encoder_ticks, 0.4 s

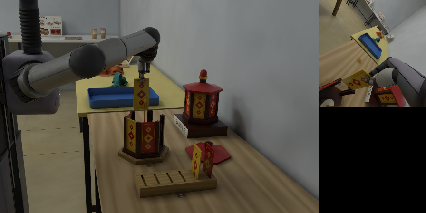R joints 119 43 79 99 -42 -64 -41, 440 1 279, 0 6 -100, -3 100 6, 0, tips 13 31 105, 14 43 105, 5 37 57, -8 35 51. Torso joints 731. Base. Camera 343 -1185 564, 13 94 -31, 99 -13 4
3404,2536,2949,3176,1568,1324,1582,0,13,31,105,14,43,105,5,37,57,-8,35,51,731,0,0,2048

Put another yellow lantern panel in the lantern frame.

3393,2541,2943,3186,1563,1337,1569,1,14,38,103,14,42,104,5,37,56,-8,35,51,731,0,0,2048
